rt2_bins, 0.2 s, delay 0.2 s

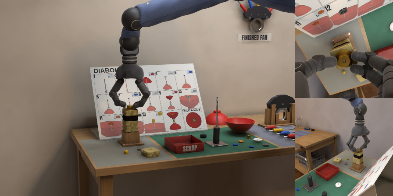R 950 1 151, 1 0 -100, -85 -53 -1, 28, tips 0 -26 158, 15 24 160, -15 24 160. Camera -181 1271 487, 62 -76 -17, -77 -63 -1

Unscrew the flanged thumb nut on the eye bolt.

0 128 127 128 128 128 47 209 128 128 128 128 128 128 128 128 128
